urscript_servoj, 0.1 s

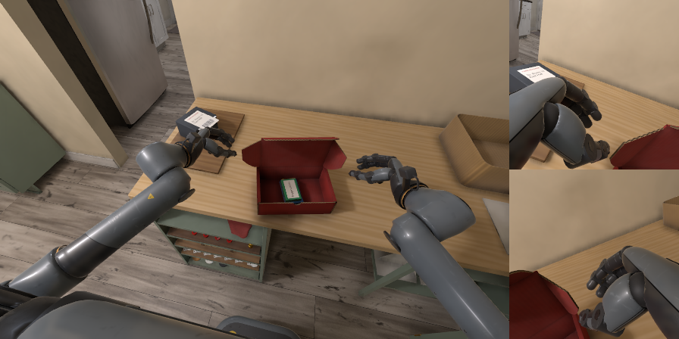R joints -6 47 -20 129 11 -42 101, 554 -183 961, 42 71 -57, 86 -51 0, 29, tips 17 24 124, 26 70 124, 6 69 125, -13 40 66. L joints -4 46 -18 128 18 -42 93, 558 180 965, 38 -72 -58, -89 -45 -1, 30, tips 17 -23 123, 26 -70 124, 6 -69 124, -13 -40 67. Torso joints 658. Base. Head 12 50. Camera 125 16 1409, 63 13 -77, 21 -98 0
servoj([-0.0964, 0.8133, -0.3507, 2.2436, 0.1994, -0.7368, 1.7558]) # right
rq_move(178) # right
set_thumb([0.017, 0.024, 0.124]) # right
set_index([0.026, 0.070, 0.124]) # right
set_middle([0.006, 0.069, 0.125]) # right
set_ring([-0.013, 0.040, 0.066]) # right
servoj([-0.0742, 0.8028, -0.3199, 2.2361, 0.3224, -0.7312, 1.6155]) # left
rq_move(176) # left
set_thumb([0.017, -0.023, 0.123]) # left
set_index([0.026, -0.070, 0.124]) # left
set_middle([0.006, -0.069, 0.124]) # left
set_ring([-0.013, -0.040, 0.067]) # left
set_torso([0.658])
set_base([0.000, 0.000, 0.0000])
set_head([0.2071, 0.8731])

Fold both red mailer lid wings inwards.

servoj([-0.0291, 0.9904, -0.3542, 2.1803, 0.4888, -0.5746, 1.6306]) # right
rq_move(157) # right
set_thumb([0.017, 0.020, 0.124]) # right
set_index([0.026, 0.074, 0.124]) # right
set_middle([0.006, 0.074, 0.125]) # right
set_ring([-0.013, 0.040, 0.065]) # right
servoj([0.0056, 0.9901, -0.3306, 2.1668, 0.6524, -0.5807, 1.4617]) # left
rq_move(157) # left
set_thumb([0.017, -0.020, 0.123]) # left
set_index([0.026, -0.074, 0.124]) # left
set_middle([0.006, -0.074, 0.124]) # left
set_ring([-0.013, -0.041, 0.067]) # left
set_base([0.000, 0.000, 0.0001])
